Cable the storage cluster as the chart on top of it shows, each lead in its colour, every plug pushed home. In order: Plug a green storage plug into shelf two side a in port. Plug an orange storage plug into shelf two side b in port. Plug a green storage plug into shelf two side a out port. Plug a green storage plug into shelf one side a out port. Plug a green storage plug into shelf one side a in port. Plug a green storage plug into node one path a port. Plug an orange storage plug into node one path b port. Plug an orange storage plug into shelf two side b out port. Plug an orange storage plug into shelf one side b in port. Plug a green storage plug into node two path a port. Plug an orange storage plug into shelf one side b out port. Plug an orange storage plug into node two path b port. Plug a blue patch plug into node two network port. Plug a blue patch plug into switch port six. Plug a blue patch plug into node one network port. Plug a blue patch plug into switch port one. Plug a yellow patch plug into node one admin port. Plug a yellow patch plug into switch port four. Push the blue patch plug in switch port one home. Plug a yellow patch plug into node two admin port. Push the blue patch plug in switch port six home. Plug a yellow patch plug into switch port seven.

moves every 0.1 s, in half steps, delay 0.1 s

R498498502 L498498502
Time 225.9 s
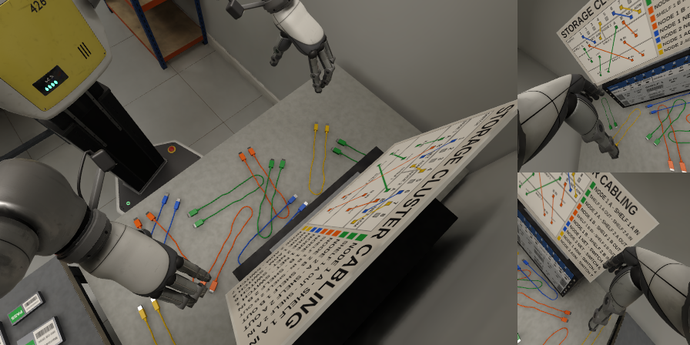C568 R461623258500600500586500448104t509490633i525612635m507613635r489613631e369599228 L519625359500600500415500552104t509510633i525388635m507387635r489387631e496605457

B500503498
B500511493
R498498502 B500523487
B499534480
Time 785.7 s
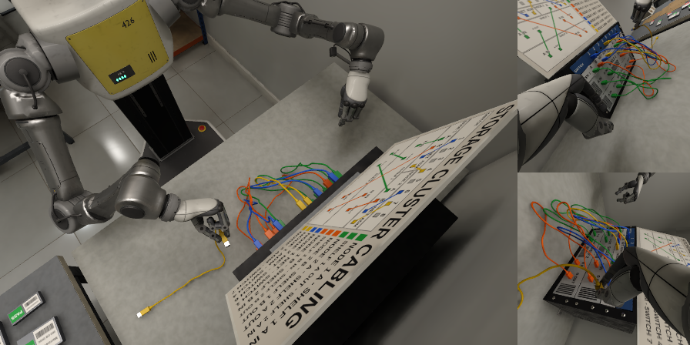C568 R474683279544568441581498558000t517539634i517562637m507548568r489547560e362697299 L564692374492597476511525596014t515471634i517429636m507453580r489457571e522681473

R542502467502484498500
R532504466502494498500
R518504474
R506500488
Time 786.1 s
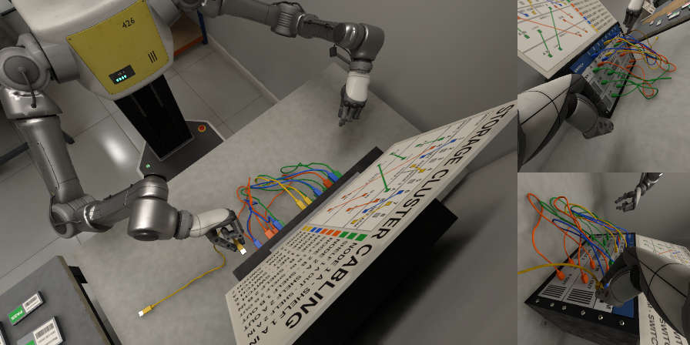C568 R484684273550568447574497567000t517539634i517562637m507548568r489547560e367691295 L564692374492597476511525596014t515471634i517429636m507453580r489457571e522681473

Rt505531486i507465483
Rt504524491i505473489m500501499r500500499
Rt504517494i504480493
R500500496504500500500
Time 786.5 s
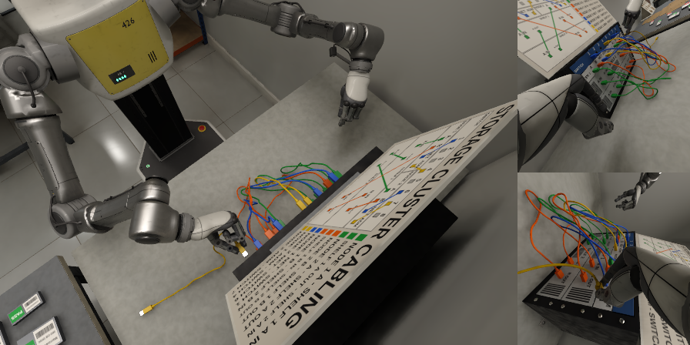C568 R484684272550568447574497567001t517538634i518562637m507549567r489547559e368691294 L564692374492597476511525596014t515471634i517429636m507453580r489457571e522681473

R504500490508500500500t504517494
R506498488508500500500i501479492m500499501r500500501
R508498488
R508498488t504517495
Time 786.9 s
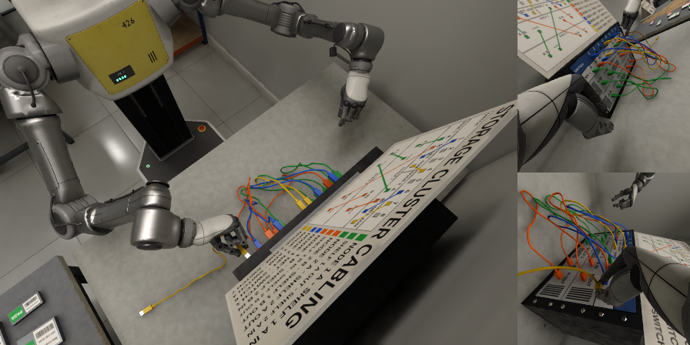C568 R486684270550571450574494567001t517539634i520562637m507549567r489547560e369690294 L564692374492597476511525596014t515471634i517429636m507453580r489457571e522681473

R506498490t505517495
R504498492t505517494
Rt506521492i502476490
R502500494t506524490i502472488
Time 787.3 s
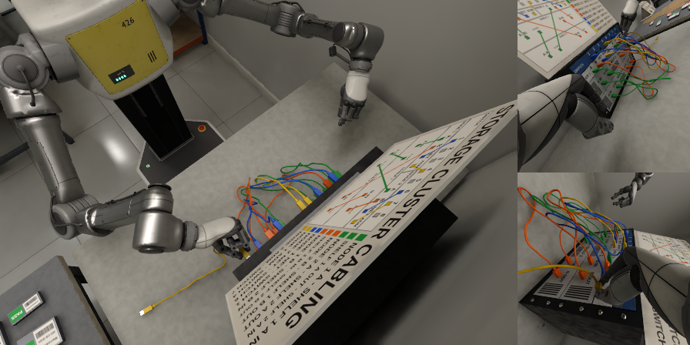C568 R487684269550571450574494567001t517539634i518562637m507548568r489547560e370689293 L564692374492597476511525596014t515471634i517429636m507453580r489457571e522681473

Rt507527489i505469486
Rt507531486i507467484
Rt508534484i507464481
Rt508535483i508462480
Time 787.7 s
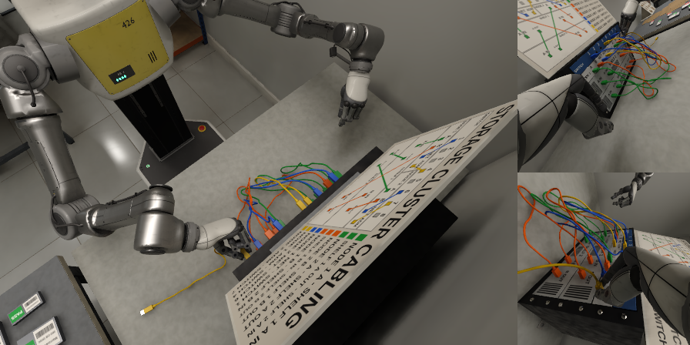C568 R487684268550571450574494567000t517539634i517562637m507548568r489547560e370688293 L564692374492597476511525596014t515471634i517429636m507453580r489457571e522681473

R500500496
R502500490
R504502486
R506504484
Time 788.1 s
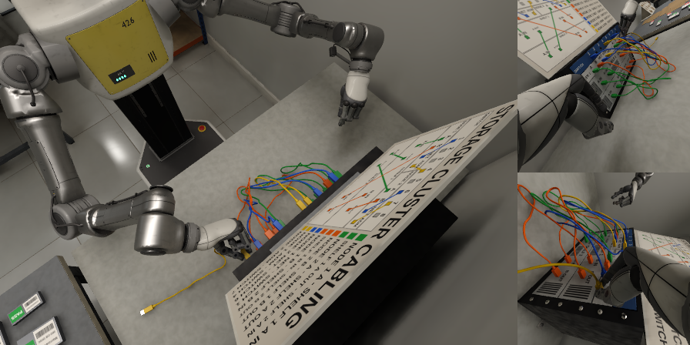C568 R488684268550571451574494567000t517539634i517562637m507548568r489547560e371688293 L564692374492597476511525596014t515471634i517429636m507453580r489457571e522681473

R506504484
hold
hold
R504504486
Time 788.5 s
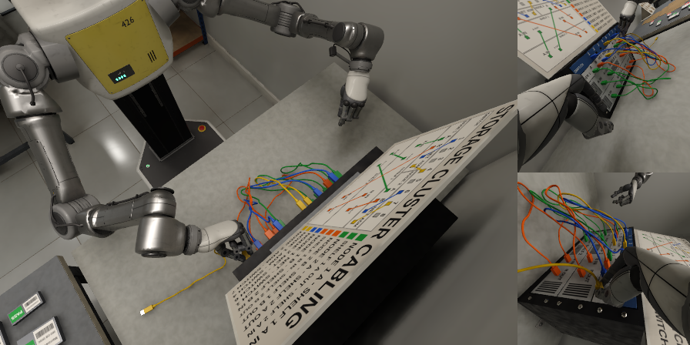C568 R488684267551571451574494567000t517539634i517562637m507548568r489547560e371688293 L564692374492597476511525596014t515471634i517429636m507453580r489457571e522681472

R508504482
R508506482t504533484i508461479
Rt504533484
Rt504533484
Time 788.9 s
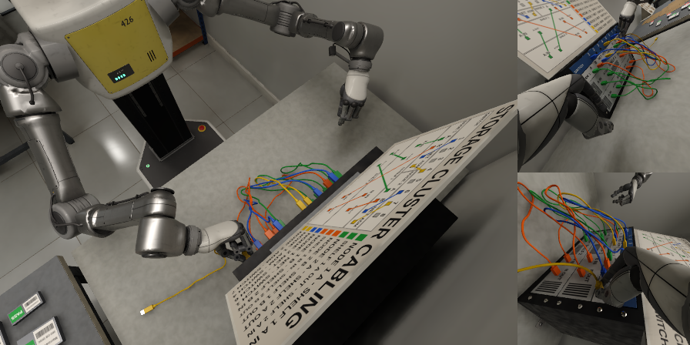C568 R489684267551571451574494567000t517539634i517562637m507548568r489547560e372687293 L564692374492597476511525596014t515471634i517429636m507453580r489457571e522681472

Rt504534484
Rt504534484
R508506480t504534484
R510508480t504534484
R510508480t504533484
Rt504534484
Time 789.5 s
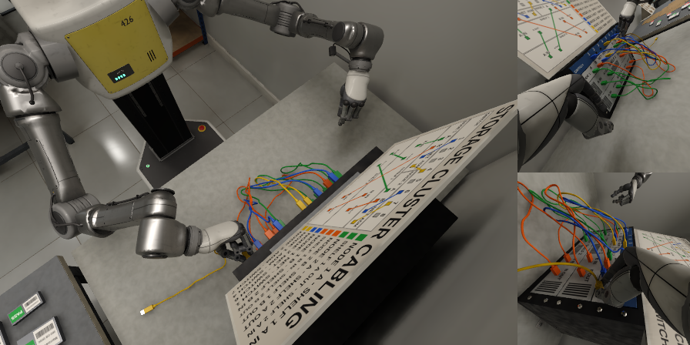C568 R489684267551571451574494567000t517539634i517562637m507548568r489547560e372687293 L564692374492597476511525596014t515471634i517429636m507453580r489457571e522681472

Rt504534484
Rt504534484
Rt504534484
R504504488t504534484
R500502494t504534484
R498502500t504534484
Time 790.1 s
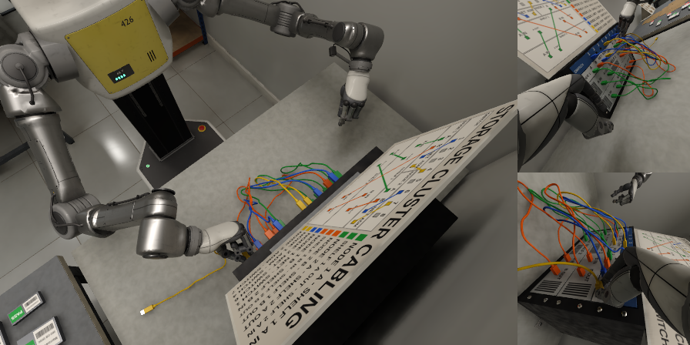C568 R489684266550571451574494567000t517539634i517562637m507548568r489547560e372687293 L564692374492597476511525596014t515471634i517429636m507453580r489457571e522681472

R494500504t504534484
Rt504534484
Rt504534484
Rt504534484
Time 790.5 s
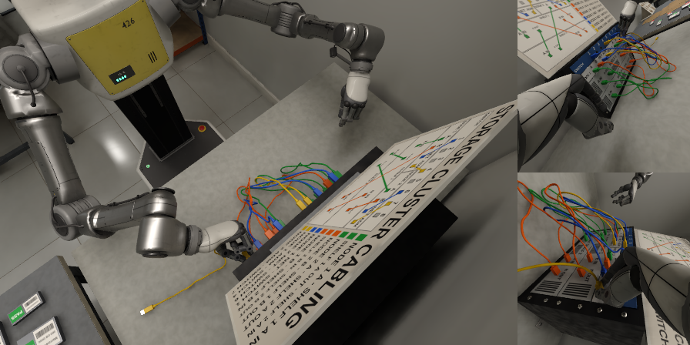C568 R489684267550571450574494567000t517538634i517562637m507548568r489547560e371688293 L564692374492597476511525596014t515471634i517429636m507453580r489457571e522681473

Rt504534484
Rt503527489i506470486
Rt501509498i502489497
Rt500499500i500501500
hold
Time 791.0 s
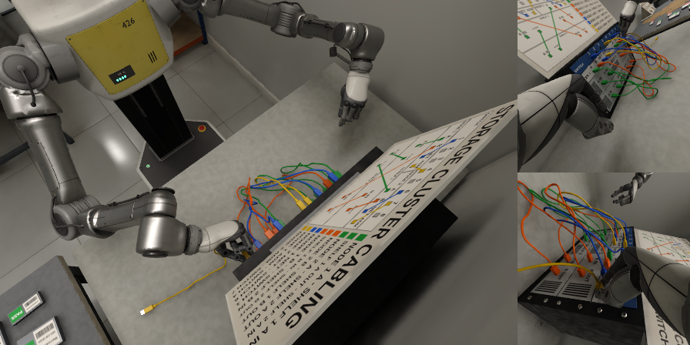C568 R489684267550571450574494567001t516538634i517562637m507548568r489547560e371688293 L564692374492597476511525596014t515471634i517429636m507453580r489457571e522681473

Rt500500499
Rt500500499i500500499
Rt500498499i500502499
Rt499494500i499507499m500499503r500499503
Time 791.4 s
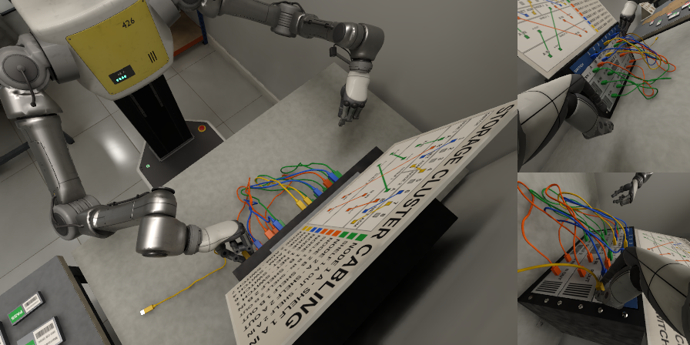C568 R489685267550571450574494567004t516536634i517564637m507549568r489547560e371688293 L564692374492597476511525596014t515471634i517429636m507453580r489457571e522681473

Ri499507498m500497505r500497507
Rt499497501i499504499m500499508r500497507
R496496502t500501501i500499500m500500505r500498507
R486486512m500500503r500499505
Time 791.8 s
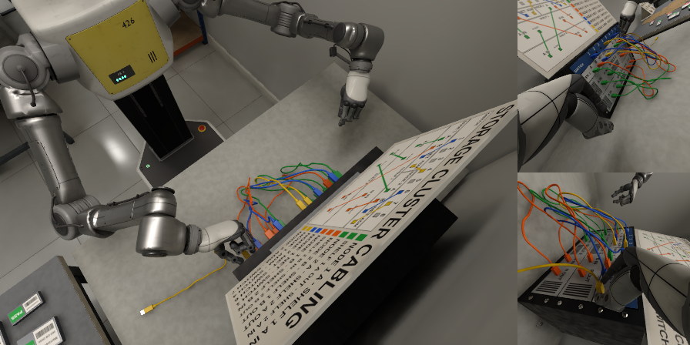C568 R488685267550571450574494567012t515531634i516571635m507546574r489544567e371688293 L564692374492597476511525596014t515471634i517429636m507453580r489457571e522681473

R474476524t500502500m500500502
R469464538m500500502e490506502
R469460546m500500502
R483466542m499500502
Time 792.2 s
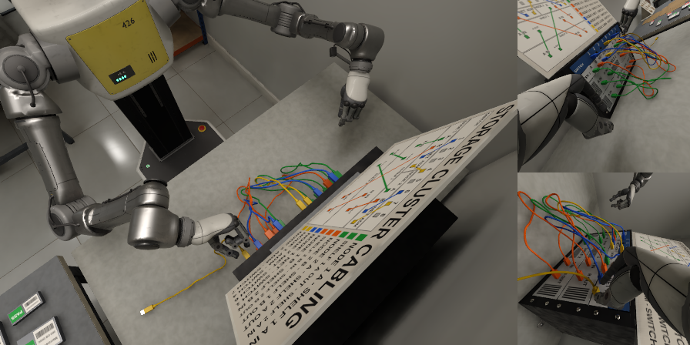C568 R484680272550570450574494567009t516533634i516569636m507546576r489543571e369688293 L564692374492597476511525596014t515471634i517429636m507453580r489457571e522681473

R496474534m499500502
R504480528500502502500m500500502
R508482526m500501502
R515474540498500502500
